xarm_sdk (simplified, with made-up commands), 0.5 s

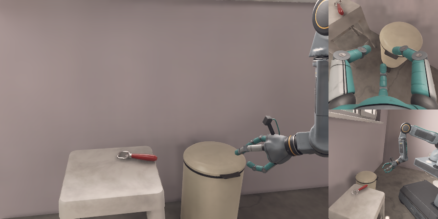R 311 471 486, 13 84 -53, 82 -39 -41, 53, tips 0 -40 145, 28 16 144, -28 16 144. Camera -537 225 959, 77 52 -36, 57 -82 3
arm.set_servo_cartesian([311.1, 470.6, 485.8, -141.9, -47.7, 34.5])
arm.set_gripper_position(320)
arm.move_thumb(0.0, -39.9, 145.4)
arm.move_index(27.8, 16.0, 144.5)
arm.move_middle(-27.8, 16.0, 144.5)

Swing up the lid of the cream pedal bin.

arm.set_servo_cartesian([337.1, 512.1, 383.6, -143.3, -45.8, 27.5])
arm.set_gripper_position(426)
arm.move_thumb(0.0, -43.4, 146.2)
arm.move_index(38.3, 22.0, 146.6)
arm.move_middle(-38.2, 22.0, 146.6)
